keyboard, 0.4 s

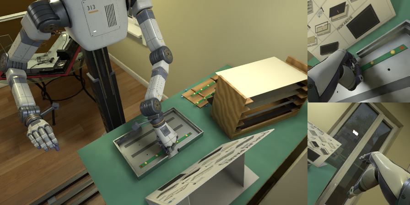R -396 590 420, 56 57 -60, 39 -82 -42, 96, tips 15 -12 123, 21 106 124, 4 106 125, -13 107 122, -28 104 102. L 19 760 500, 1 100 0, -65 0 76, 0, tips 18 -39 106, 20 -50 107, 7 -44 69, -10 -40 62, -21 -40 56. Base. Camera 763, -3 68 74, 100 5 0

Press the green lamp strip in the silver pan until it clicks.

L> a2 f3 w2 thumb 0 -9 -5 index 1 8 -6 middle 0 0 -3 ring 0 -1 -3 little 0 -1 -2
